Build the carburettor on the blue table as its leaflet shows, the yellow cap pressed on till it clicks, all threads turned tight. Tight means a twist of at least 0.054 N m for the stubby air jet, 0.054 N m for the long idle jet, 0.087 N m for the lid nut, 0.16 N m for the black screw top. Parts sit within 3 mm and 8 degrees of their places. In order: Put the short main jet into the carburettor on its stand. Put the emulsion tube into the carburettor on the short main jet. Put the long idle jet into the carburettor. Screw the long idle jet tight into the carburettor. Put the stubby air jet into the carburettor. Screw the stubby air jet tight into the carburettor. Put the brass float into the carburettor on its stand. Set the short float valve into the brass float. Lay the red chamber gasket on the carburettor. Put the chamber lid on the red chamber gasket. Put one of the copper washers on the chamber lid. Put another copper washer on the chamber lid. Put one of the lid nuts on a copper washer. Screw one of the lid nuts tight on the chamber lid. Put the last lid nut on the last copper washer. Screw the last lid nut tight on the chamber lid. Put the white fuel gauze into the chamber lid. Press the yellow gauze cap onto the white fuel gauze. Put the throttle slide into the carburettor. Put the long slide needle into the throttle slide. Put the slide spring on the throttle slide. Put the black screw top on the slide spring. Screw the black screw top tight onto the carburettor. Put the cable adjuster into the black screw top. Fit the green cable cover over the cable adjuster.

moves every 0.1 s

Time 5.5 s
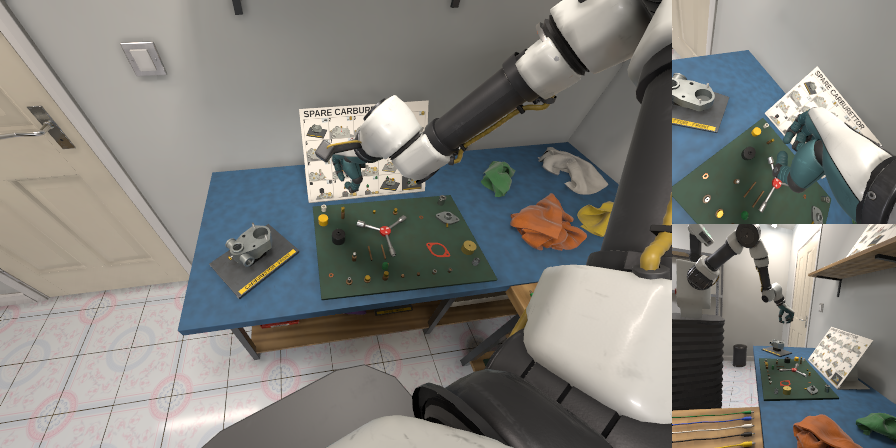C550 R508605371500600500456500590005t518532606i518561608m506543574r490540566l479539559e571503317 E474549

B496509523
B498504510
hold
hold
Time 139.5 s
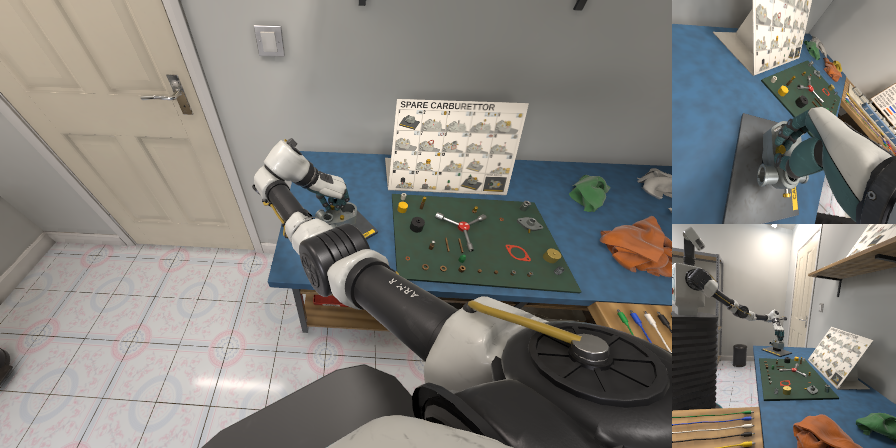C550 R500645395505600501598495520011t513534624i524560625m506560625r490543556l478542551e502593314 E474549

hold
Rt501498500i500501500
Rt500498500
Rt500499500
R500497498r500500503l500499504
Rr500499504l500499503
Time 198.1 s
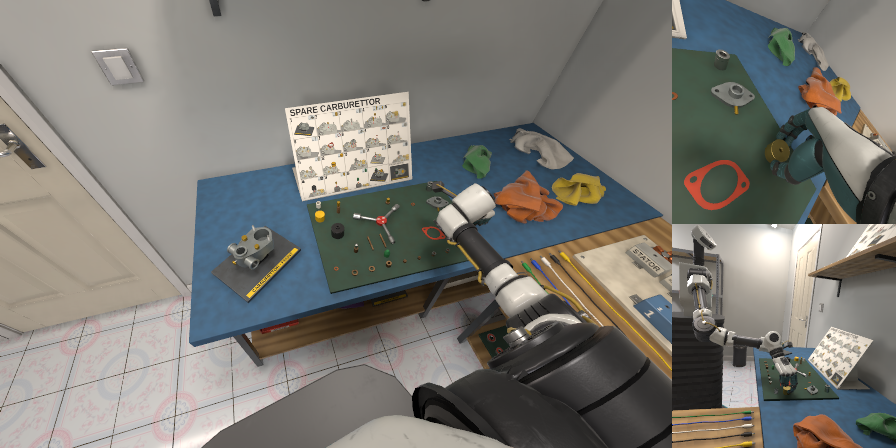C550 R600662391503600503569496572030t515523624i524569626m506568625r490540564l478539558e586609290 E474549

Rt500505499i499498499r500500497
Rm500497499r500501498l501501498
Rr500501498
Rl500501499
hold
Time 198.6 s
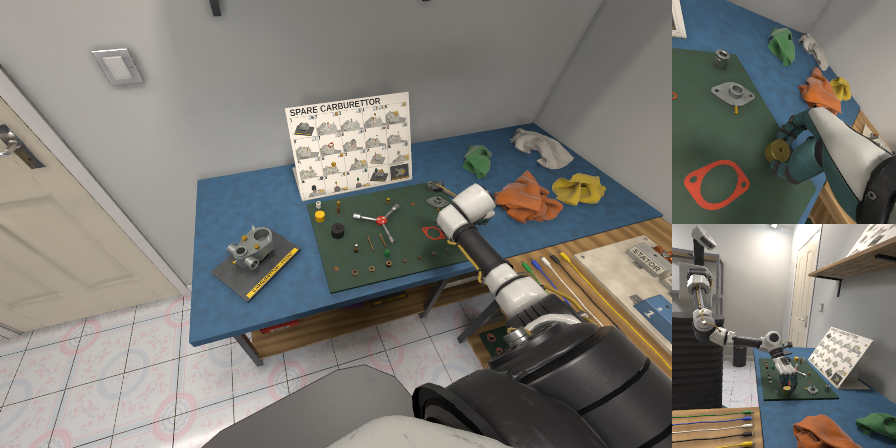C550 R600662391503600503569496572030t515523624i523569625m506568625r490541561l479540555e586609290 E474549

hold
R500498500
Rt501505499i500498500r499501499l500500499
Rt501506499
Rr500501499
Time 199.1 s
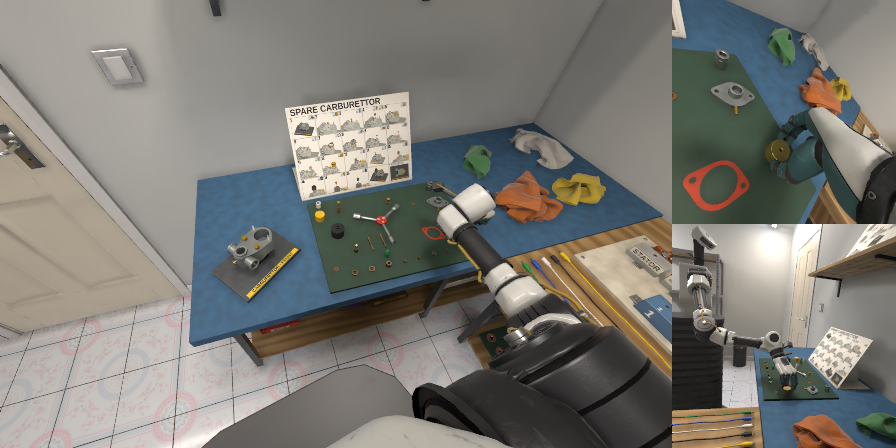C550 R600662391503600503569496572030t515523624i524569625m506568625r490541561l479541555e586609290 E474549

Rr500500499
Rm500497499
R500496499i500497499
R500491499
R499484499l500500499
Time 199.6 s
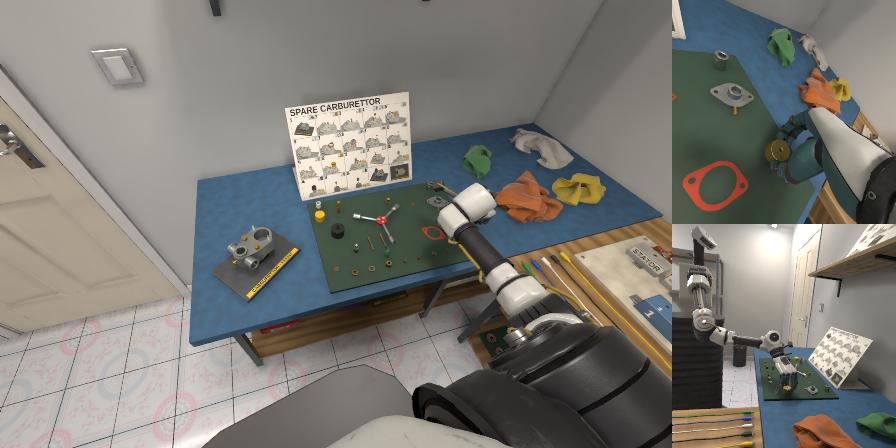C550 R600661391503600503569496572030t515523624i524569625m506567625r490541560l479540554e587608290 E474549

R498477499
R494467499500497500500
R488453498500494500500
R476448496500487500500
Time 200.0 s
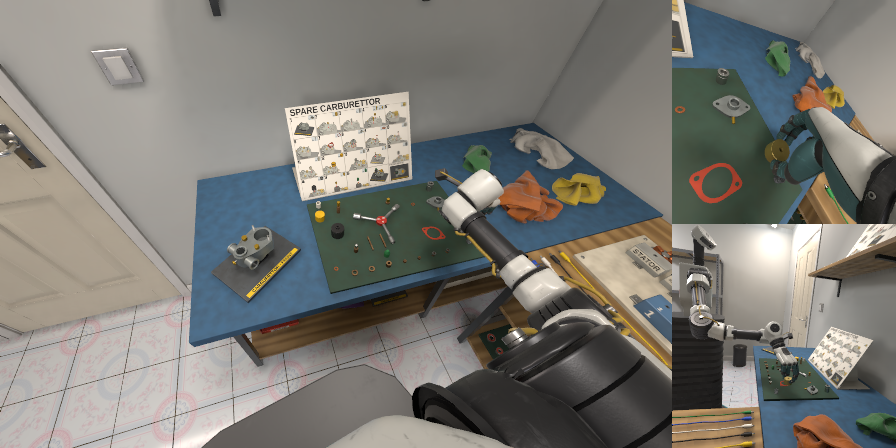C550 R598649391503600504566495575030t515523624i524569625m506567625r490541560l478540553e594602289 E474549

R460452493500479500500
R447466491500472500500
R437481490500467500500
R434492491499465500500
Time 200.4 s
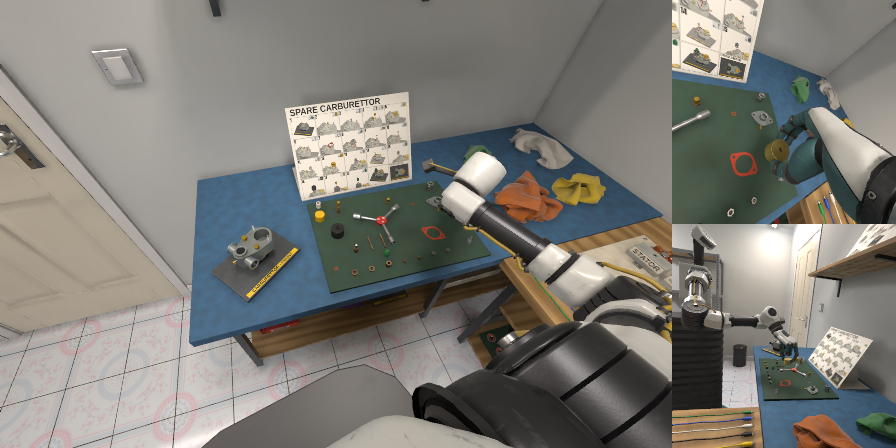C550 R579635388502600505536494593030t515523624i524569625m506567625r490541560l478540553e603593288 E474549

R432498491499464500500
R432498492500464501500
R431499491500464501500
R433499491500464501500
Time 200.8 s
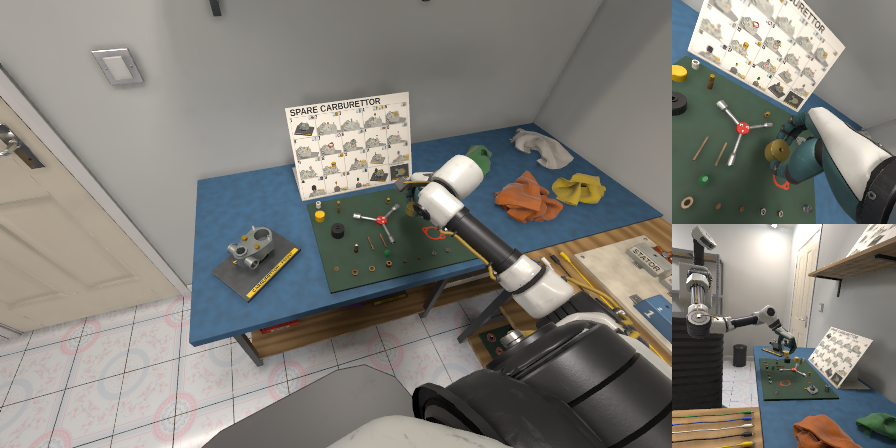C550 R552634384500600504486496599030t515523624i524569625m506567625r490541560l478540553e593605288 E474549

R433499491500464501500
R433498491500464500500
R432498491501464500500
R433499491500464500500
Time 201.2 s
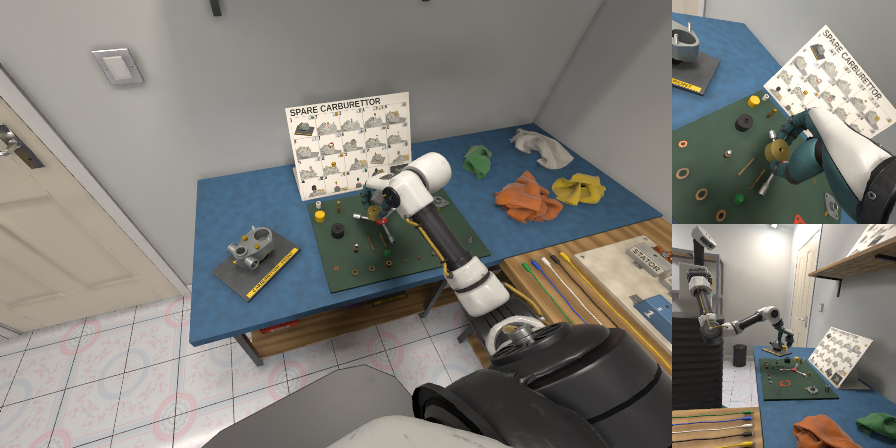C550 R525635380498600504440496580030t515523624i524569625m506567625r490541560l478540553e572617292 E474549

R434499490500464500500
R433498490500464500500
R434498490500464501500
R433498490500464501500
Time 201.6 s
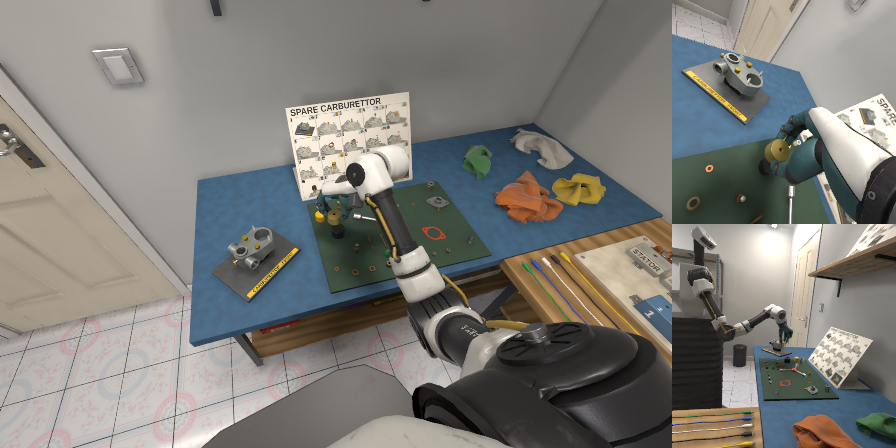C550 R498635376496600502409496541030t515523624i524569625m506567625r490541560l478540553e545620299 E474549

R433498490501464500500
R433498490501464500500
R434498490500465500500
R436498490500466500500
